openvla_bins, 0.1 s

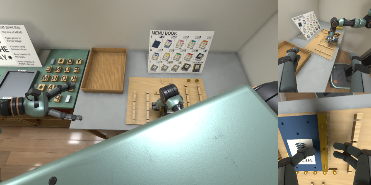R 149 104 798, 4 44 90, -100 -1 5, 40, tips 0 -29 129, 12 28 131, -12 28 131. L -256 33 497, 80 -7 59, 37 83 -41, 126, tips 0 75 145, 12 -74 147, -12 -74 147. Base. Camera 816, 0 -44 -90

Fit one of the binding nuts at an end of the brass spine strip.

133 124 121 130 133 138 82 128 128 128 128 128 128 128 128 128 128 128 128 128 128 128 255 128 128 128 128 128 128 128 128 128 128 128 128
